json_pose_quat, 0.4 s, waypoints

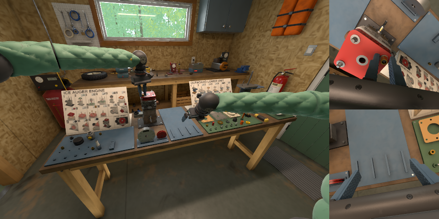R 648 -337 126, 57 -1 -82, -1 -100 0, 106. L 827 -64 245, 0 0 -100, -40 92 0, 21. Base. Camera 149 -28 518, 83 -22 -50, -26 -97 0
{"right": {"position": [0.648, -0.337, 0.126], "rotation": [0.002, 0.954, -0.003, 0.301], "gripper": 0.106}, "left": {"position": [0.827, -0.064, 0.245], "rotation": [0.001, 0.204, -0.979, 0.000], "gripper": 0.021}, "base": [0.000, 0.000, 0.000]}

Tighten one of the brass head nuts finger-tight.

{"left": {"position": [0.827, -0.063, 0.246], "rotation": [0.001, 0.610, -0.792, 0.000]}}
